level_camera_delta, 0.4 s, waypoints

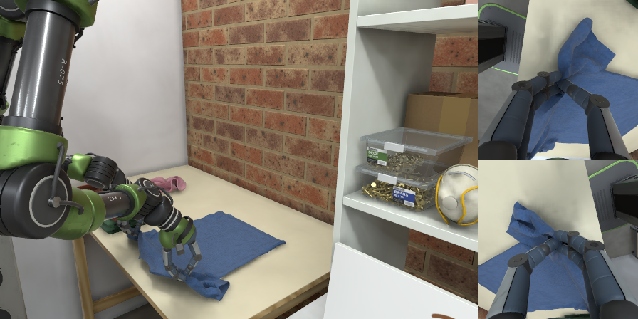R -145 522 796, 7 100 5, -94 9 -32, 0, tips 0 -7 144, 12 4 147, -12 3 146. L -336 522 1030, 7 100 5, 58 -8 81, 0, tips 0 8 144, 12 -3 146, -12 -3 146. Base. Camera 587, 0 27 96, 100 0 0

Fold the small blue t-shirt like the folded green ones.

R499506499500501501501t500529480i500474485m500477486 L499506500500500501500t500471481i500523486m500525486
